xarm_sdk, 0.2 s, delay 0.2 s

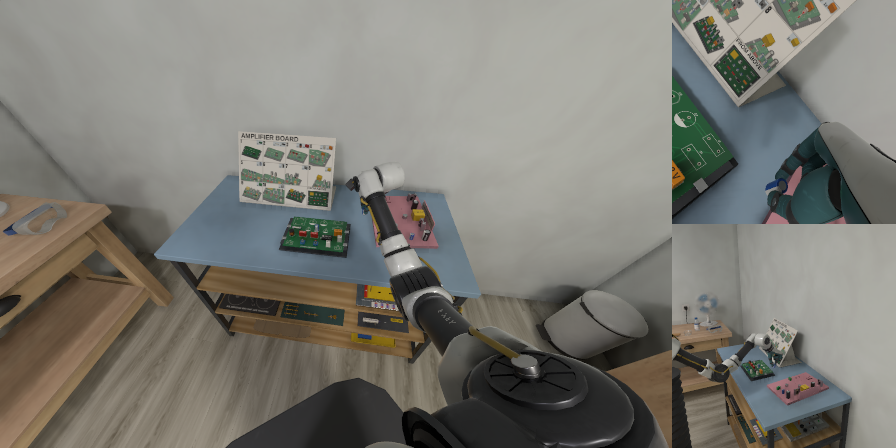R 612 -416 116, 0 0 -100, 97 -23 0, 4, tips 15 33 124, 16 58 126, 7 45 63, -10 42 56, -22 42 51. Base. Head -26 41. Camera 85 -36 636, 65 -33 -68, -43 -90 2
arm.set_servo_cartesian([612.3, -416.5, 116.1, 180.0, 0.0, 76.8])
arm.set_gripper_position(32)
arm.move_thumb(14.8, 32.8, 124.3)
arm.move_index(15.7, 58.1, 125.8)
arm.move_middle(6.9, 44.8, 62.7)
arm.move_ring(-10.2, 42.4, 56.1)
arm.move_little(-22.0, 42.0, 51.1)
base.move(0.0, 0.0, 0.0)
head.move(-25.8, 41.3)

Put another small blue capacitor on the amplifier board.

arm.set_servo_cartesian([611.8, -417.1, 115.9, 180.0, 0.0, 76.8])
arm.set_gripper_position(0)
arm.move_thumb(17.3, 47.5, 119.6)
arm.move_index(18.1, 43.2, 120.5)
arm.move_middle(6.8, 44.9, 63.4)
arm.move_ring(-10.3, 42.6, 55.8)
arm.move_little(-21.6, 42.1, 51.2)
base.move(7.8, 41.6, -2.4)
head.move(-25.6, 41.3)
